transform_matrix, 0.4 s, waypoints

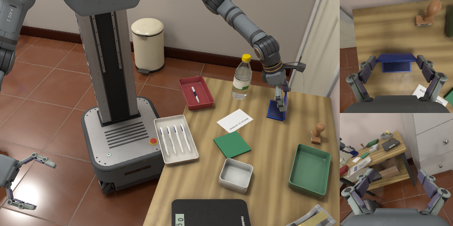R 570 -317 716, 56 78 -28, 68 -62 -40, 106. L 487 533 682, 32 36 -88, 74 -67 0, 100. Camera 1108 -155 1435, -67 25 -70, 36 93 -1
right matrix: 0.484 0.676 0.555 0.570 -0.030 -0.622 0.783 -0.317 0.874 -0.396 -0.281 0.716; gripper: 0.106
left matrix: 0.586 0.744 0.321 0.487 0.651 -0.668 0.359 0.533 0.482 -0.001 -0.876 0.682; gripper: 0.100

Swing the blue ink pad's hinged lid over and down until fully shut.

right matrix: 0.484 0.676 0.555 0.570 -0.030 -0.622 0.783 -0.316 0.875 -0.395 -0.281 0.716
left matrix: 0.644 0.744 0.181 0.477 0.715 -0.668 0.203 0.523 0.272 -0.001 -0.962 0.657; gripper: 0.099
